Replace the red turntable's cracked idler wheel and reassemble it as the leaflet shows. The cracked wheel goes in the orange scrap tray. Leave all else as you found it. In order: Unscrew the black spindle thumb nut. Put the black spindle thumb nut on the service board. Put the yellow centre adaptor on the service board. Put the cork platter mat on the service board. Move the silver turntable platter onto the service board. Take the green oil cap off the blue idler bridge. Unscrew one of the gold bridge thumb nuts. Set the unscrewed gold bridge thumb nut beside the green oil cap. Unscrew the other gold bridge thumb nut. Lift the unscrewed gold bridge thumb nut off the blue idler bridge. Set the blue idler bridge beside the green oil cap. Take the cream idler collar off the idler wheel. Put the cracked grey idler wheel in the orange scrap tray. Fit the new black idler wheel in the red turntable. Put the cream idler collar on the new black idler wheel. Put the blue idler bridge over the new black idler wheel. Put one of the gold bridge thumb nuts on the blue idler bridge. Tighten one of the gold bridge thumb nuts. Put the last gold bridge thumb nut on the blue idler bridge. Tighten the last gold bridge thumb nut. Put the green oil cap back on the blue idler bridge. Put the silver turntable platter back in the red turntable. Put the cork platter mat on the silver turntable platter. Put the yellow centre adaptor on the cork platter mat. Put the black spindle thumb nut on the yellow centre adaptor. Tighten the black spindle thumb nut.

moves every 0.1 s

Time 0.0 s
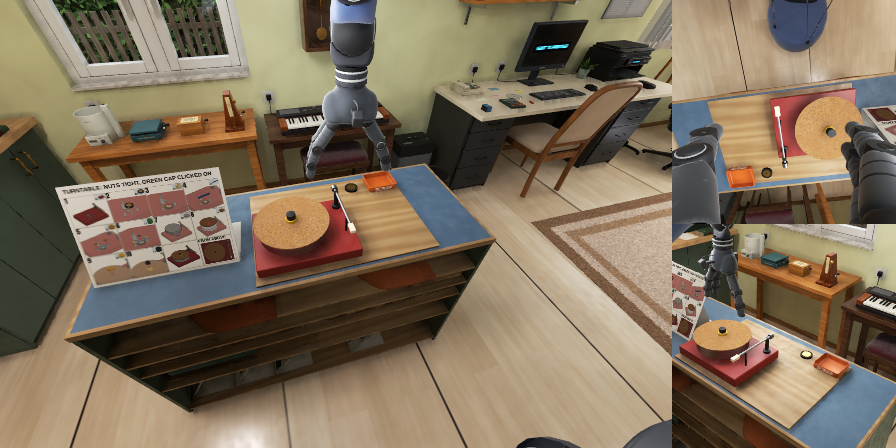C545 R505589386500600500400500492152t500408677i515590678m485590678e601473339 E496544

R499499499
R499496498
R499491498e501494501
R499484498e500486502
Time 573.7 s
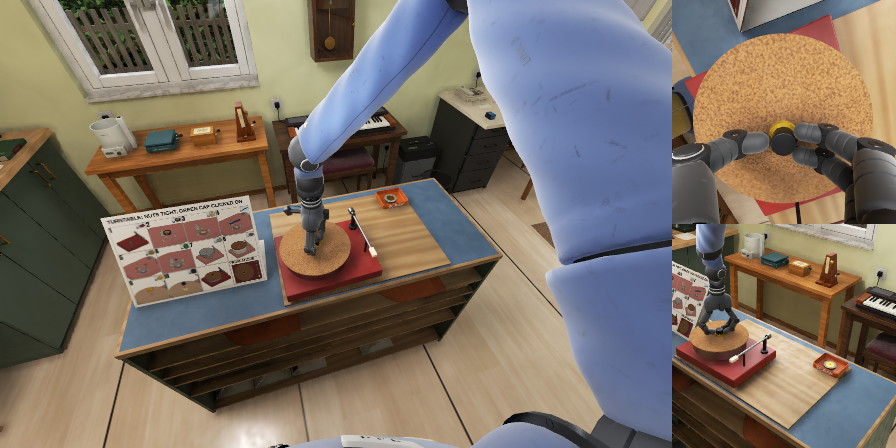C547 R480676393500600500515500599026t500471658i515520660m485520660e546503367 E493546

R499498499500540500500i500495500m500495500
R500499499500551500500i500495500m500501500
R500500498500552500500t500503500i500500499m500499500
R499500497500551500500t500507498i500498498m500496498e517521507
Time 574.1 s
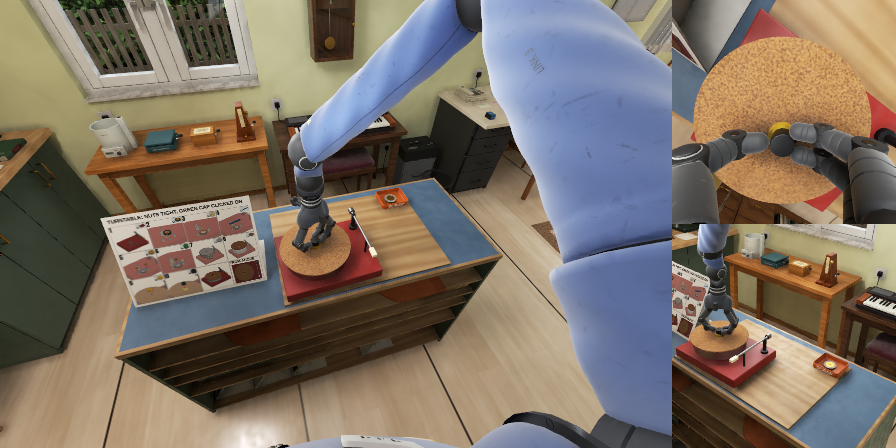C547 R480676394499600500573501569023t500471658i515515660m485519660e555511370 E493546

R499500497500551500500t500511497i500495497m500492497
R498499497500552500500t500513495i500491496m500490495
R498499497500552500500t500511495
R498499498500552500500i500490495m500489495e513522505
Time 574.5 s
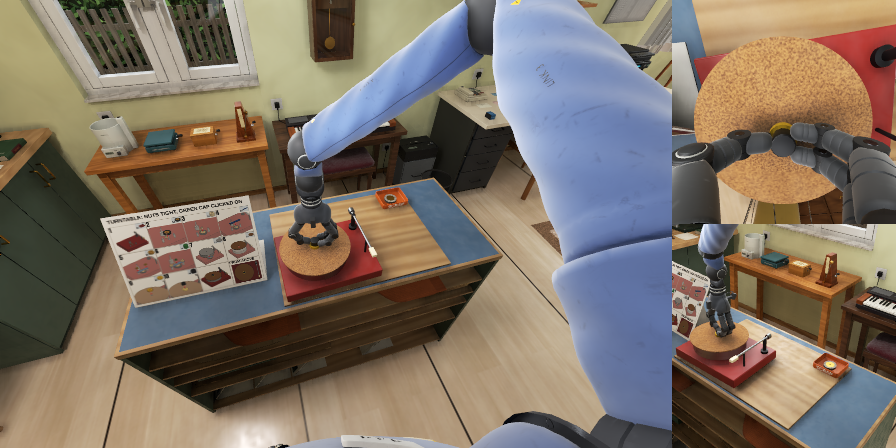C547 R480676393500600500600500501019t500476658i515516660m485519660e562519372 E493546

R498499498500552500500
R497499498501552500500
R497499498501551500500m500489494
R497499498500552500500e511521503
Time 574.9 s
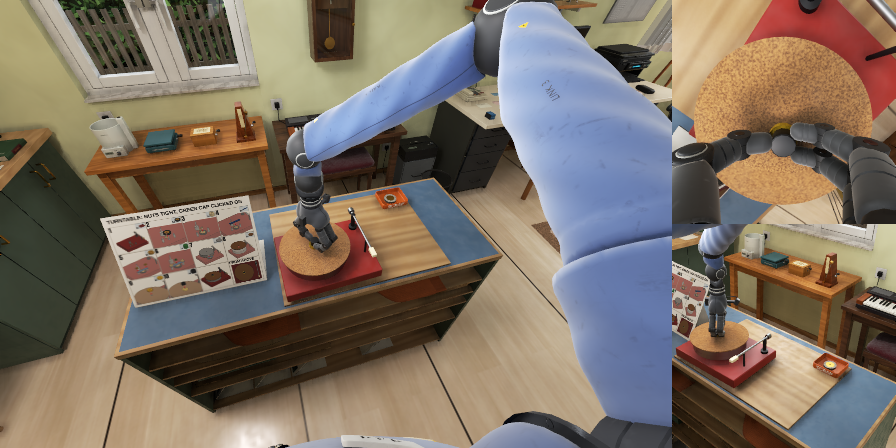C547 R480676393500600500579500439019t500476658i515516660m485519661e568527374 E493546

R496499499500552500500
R496499499501552500500
R496499499501551501500e511521502
R496499499501551501500e508520502
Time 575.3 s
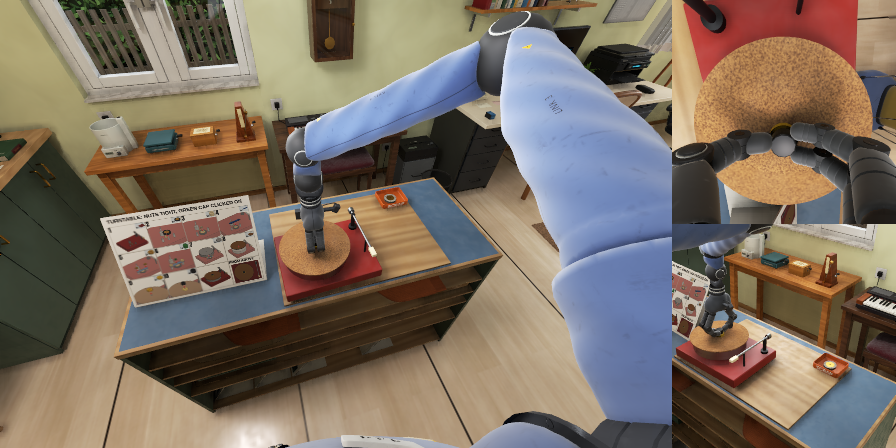C547 R480676393500600499506499400019t500476658i515516660m485519660e572535375 E493546

R496499500501551500500e507521502
R496499500501552500500e507520501
R496499500501551500500e508518500
R496499501501551500500e506520501
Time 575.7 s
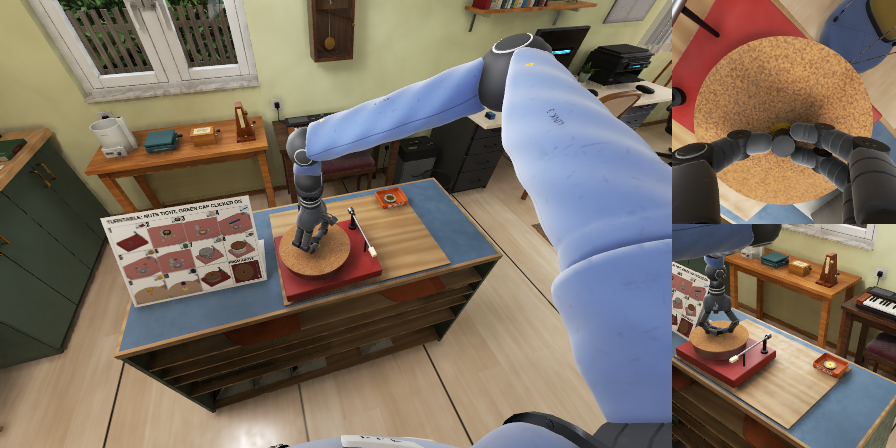C547 R480675393500600499436499423019t500476658i515516660m485518660e576542375 E493546

R497499501501552500500e505520500
R497499501501552500500
R497499501501550500500
R498499501500549499500e503516501
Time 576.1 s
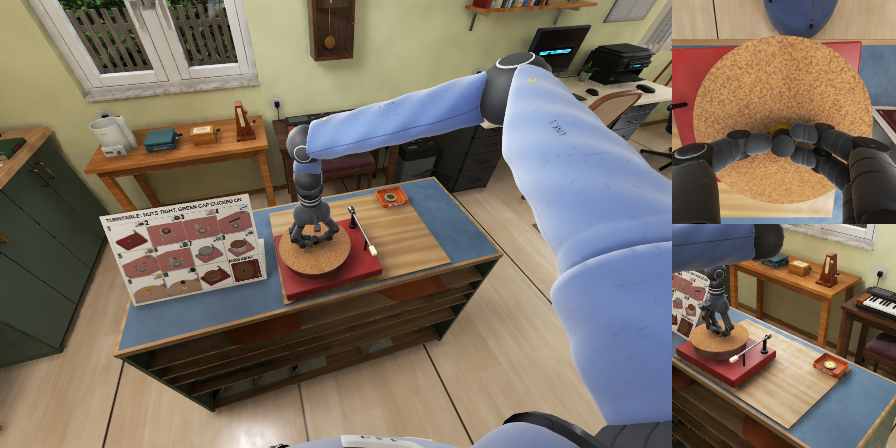C547 R480674393499600500401499488019t500475658i515516659m485518660e579549375 E493546

R498499501500549499500
R498499501501549499500
R499499500501549500500e503514500
R499499500500549500500
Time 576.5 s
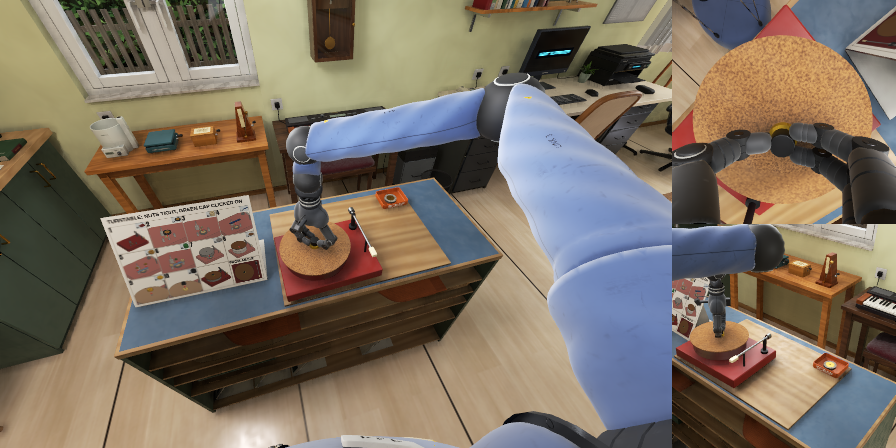C547 R480676393500600500418500557019t500475658i515515659m485518660e581556375 E493546

R499499500500549500500
R499499499500549499500e501515499
R499499499500536499500
R499499499500516500500
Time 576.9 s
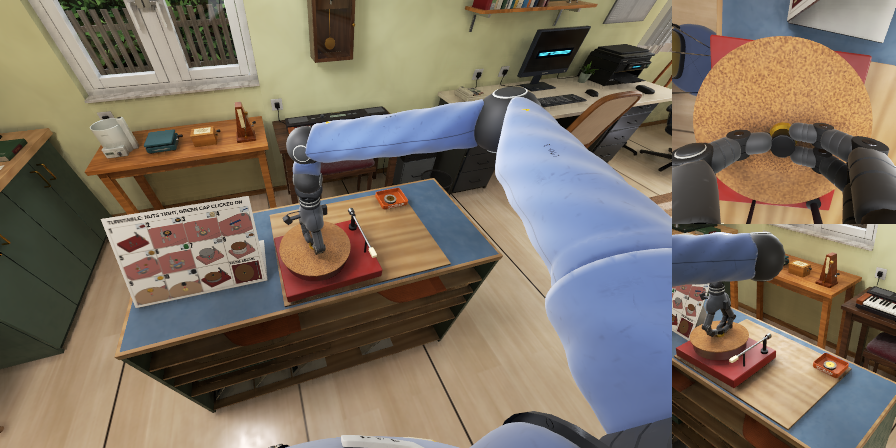C547 R479677393500600500464500593019t500475658i515515660m485518660e581562374 E493546

hold
R500499499500497500500
hold
hold
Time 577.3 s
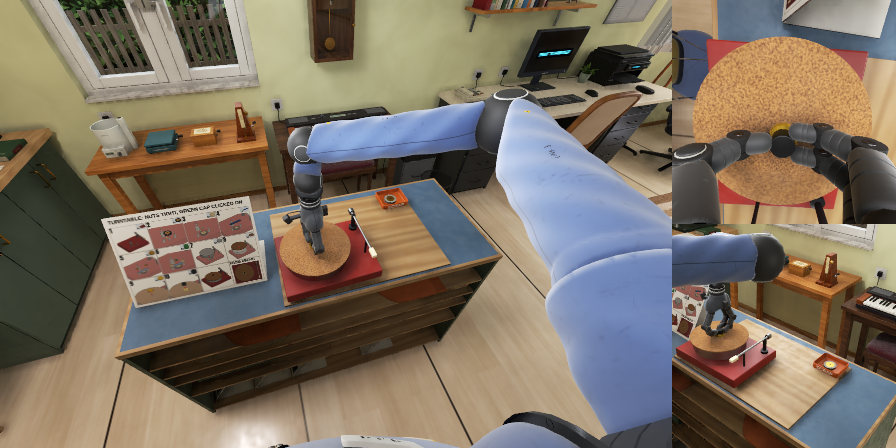C547 R480677393499600500469500595019t500475658i515515659m485519660e582563374 E493546

hold
hold
R499498498500505499500e496493501
R500498498500510499500
R500499498500512500500t500512495i500490495m500486494
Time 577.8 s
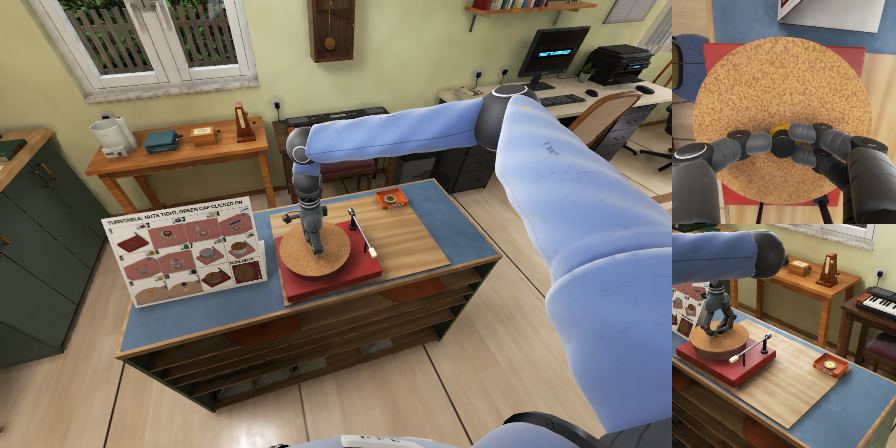C547 R479677393500600500475500597018t500476658i515514659m485519660e581561374 E493546

R500499498500512500500
R500499499500511500500
R500499499500511500500e500501500
R499499498500511500500e501513499
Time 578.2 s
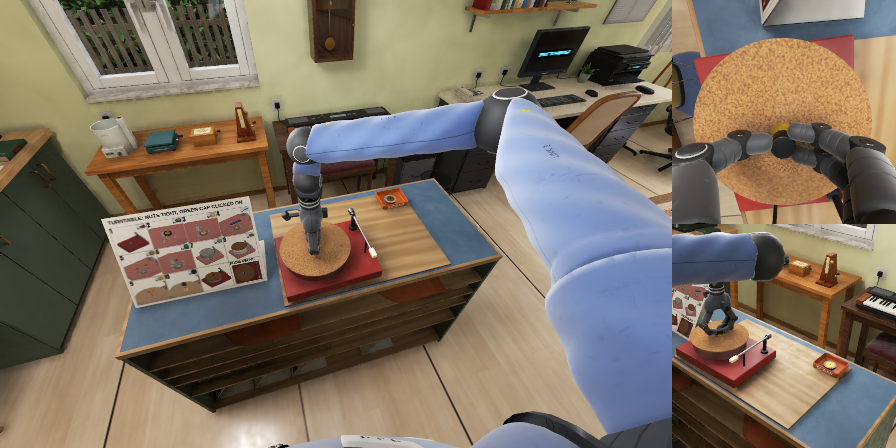C547 R479677393500600500491500600017t500476658i515513660m485520661e582562374 E493546

R499499498500511500500e504538496
R500499498500508500500e505540495
hold
Rm500484492
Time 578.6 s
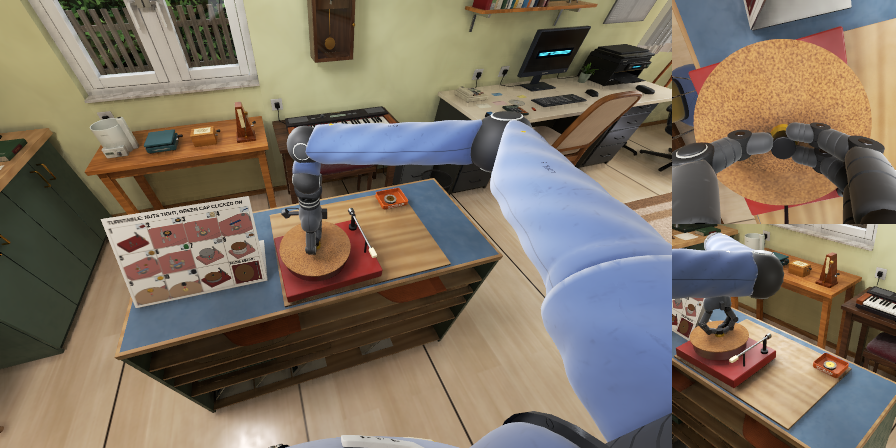C547 R479677393499600500502500600017t500476658i515512659m485520661e583573373 E493546

hold
R499499499
hold
hold
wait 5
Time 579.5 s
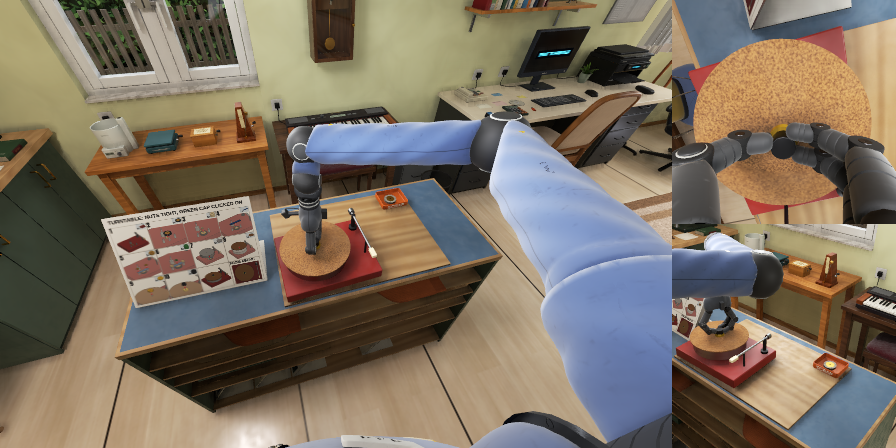C547 R479677394500600500501500600017t500476658i515511659m485520661e583573373 E493546

hold
Rt500506498i500496498m500490496
Rt500501500i500499500m500499500
Rt500499500i500501500m500501500
R499499499t500497500i500503500m500503500
Rt500496500i500504500m500504500
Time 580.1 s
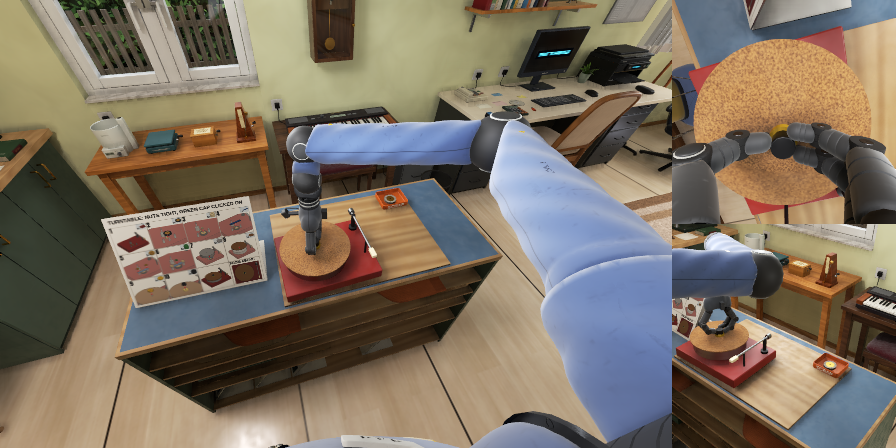C547 R479677394500600500502500600021t500474658i515513660m485522661e583573373 E493546

Rt500493501i500512500m500507500
Rt500490501i500518500m500510499
Rt500495500m500507499
Rt500499499m500504499
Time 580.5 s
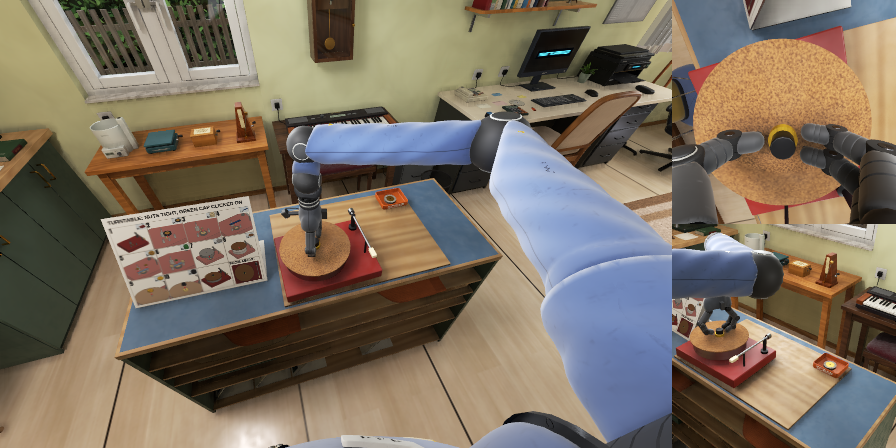C547 R479677394500600500502500600042t500465659i515529660m485531661e583573373 E493546

hold
R499495498500498500500t500501500e499494501
R500487498500495500500e501480502
R501478499500489500500e499460504
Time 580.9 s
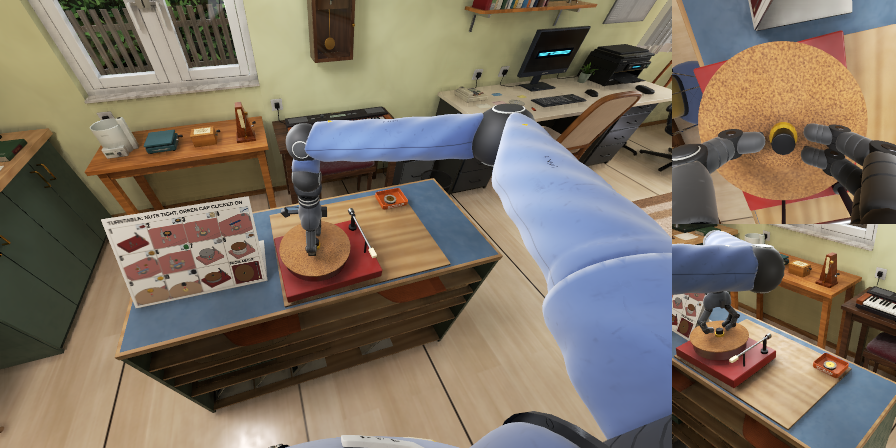C547 R479674393500600500497500600042t500467658i515532660m485532660e583570373 E493546

R501473500500479499500
R501469501499470499500
R502469502499463500500
R503469504499459500500e498437498
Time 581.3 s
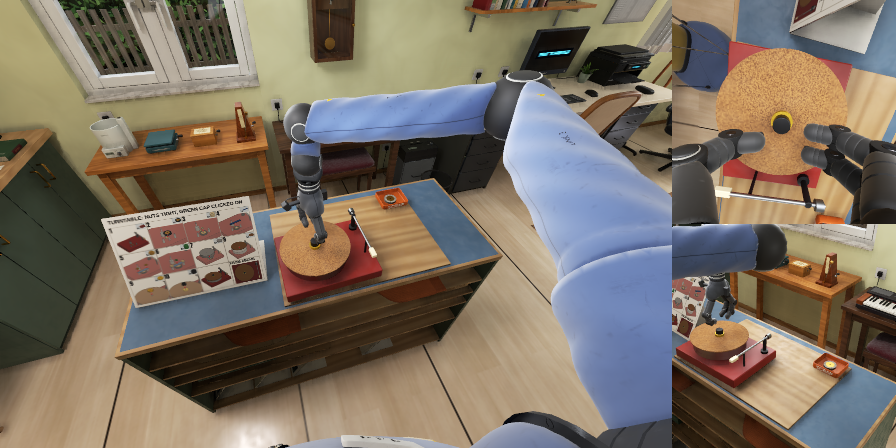C547 R480663394500600500459500591042t500467658i515532660m485532660e583555374 E493546

R503470504499458500500e496435497
R503467504500457499500e495445496
R502471502500464500500e497451494
R501482501499475500500e494459494
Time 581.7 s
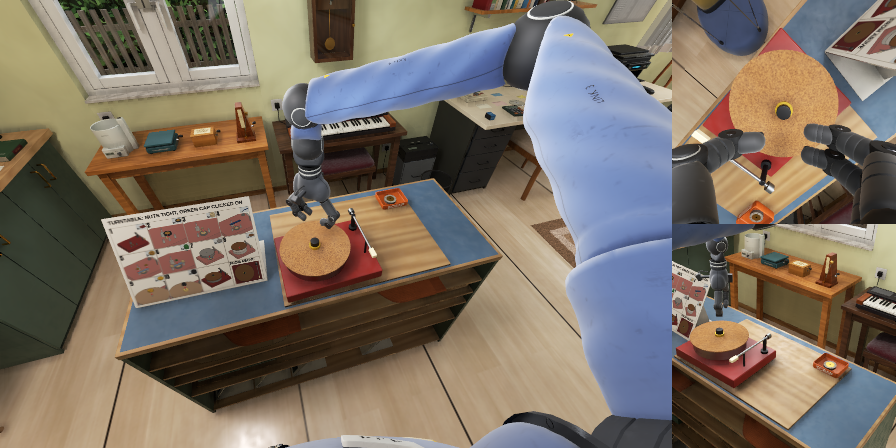C547 R482651396500600500414500550042t500467658i515532660m485532660e581531373 E493546

R500490501499487500500e496476496
R500497500e499494499
R499499499500500500500e499504501
Re500504501
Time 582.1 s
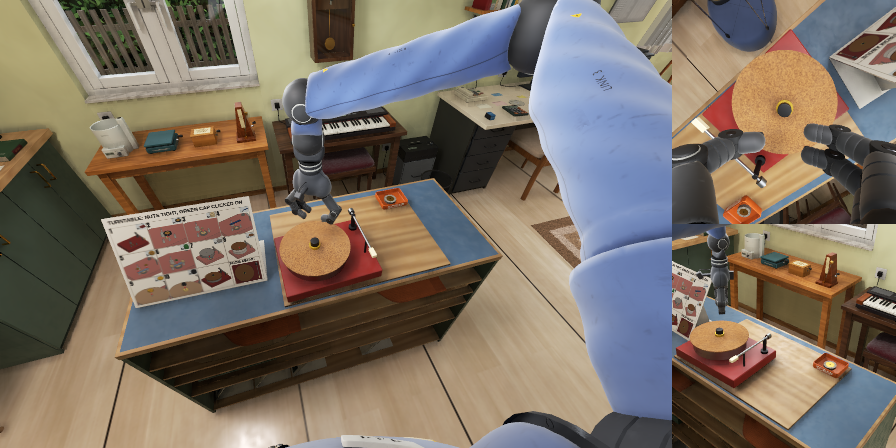C547 R482649396500600500410500544042t500467658i515532660m485532660e580524371 E493546

hold
hold
hold
hold
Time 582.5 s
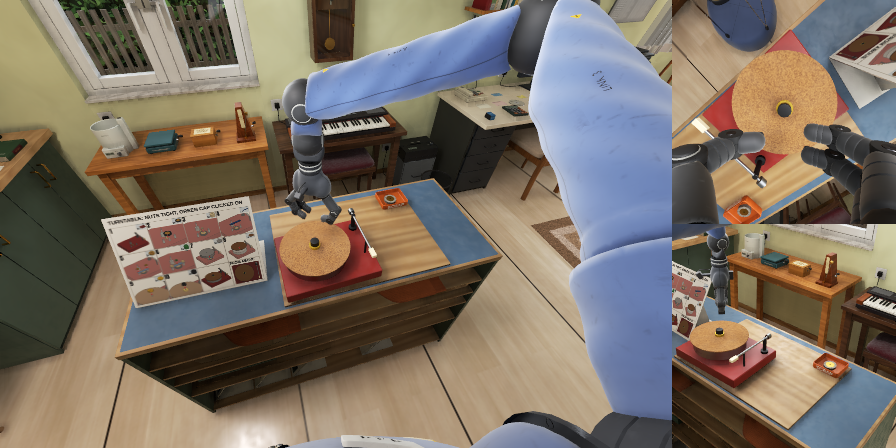C547 R482649396500600500410500544042t500467658i515532660m485532660e580524372 E493546

hold
hold
hold
hold
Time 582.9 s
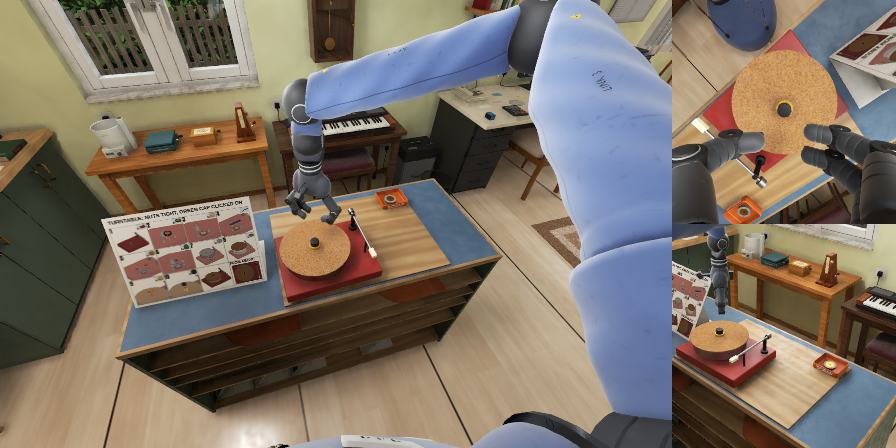C547 R482649396500600500410500544042t500467658i515532660m485532660e580524371 E493546

done
